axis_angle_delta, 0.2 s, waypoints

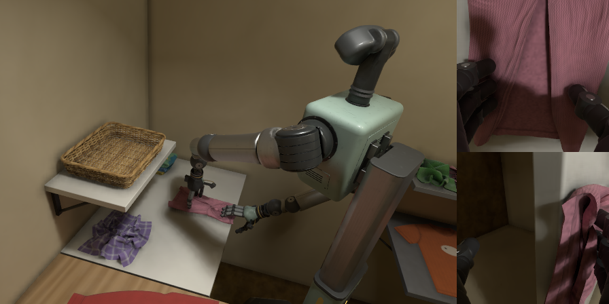R 407 21 767, 63 47 -62, 49 37 79, 116, tips 0 -68 145, 23 66 146, 0 66 146, -23 66 147. L 594 113 822, 4 2 -100, -52 85 -1, 76, tips 0 47 145, 23 -46 147, 0 -46 147, -23 -46 146. Base. Camera -250 872 1833, 56 -64 -53, -69 -71 13

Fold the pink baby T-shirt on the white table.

right position: -0.3 -0.3 -0.3; rotation: -0.12 0.99 -0.01 0.7; gripper: 11.4; thumb: 0.0 0.0 -0.1; index: 0.0 -0.7 0.1; middle: 0.0 -0.2 0.1; ring: 0.0 -0.6 0.1
left position: -0.3 -0.1 -0.3; rotation: 0.59 0.81 0.00 0.5; gripper: 7.6; thumb: 0.0 0.0 0.0; index: 0.0 -0.1 0.0; middle: 0.0 0.0 0.0; ring: 0.0 0.0 0.0
base: 0.0 0.0 0.0
